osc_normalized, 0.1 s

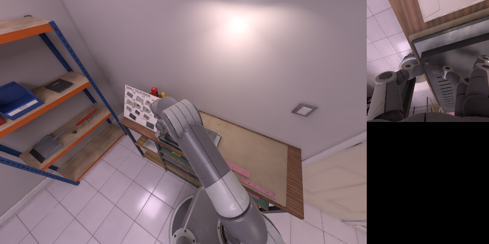R 389 543 944, -2 -9 -100, 93 -36 1, 12, tips 0 -19 158, 30 119 162, 0 17 160, -30 124 157. Base. Head 28 52. Camera 7 193 1743, 54 29 -79, 47 -88 0

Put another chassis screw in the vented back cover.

[0.001, -0.085, 0.051, 0.000, 0.000, 0.000, 0.83, 0.000, 0.000, 0.000, 0.000, 0.016, -0.011, 0.000, 0.000, 0.000, 0.000, 0.000, 0.000, 0.000, 0.000, 0.000, 0.000, 0.000]
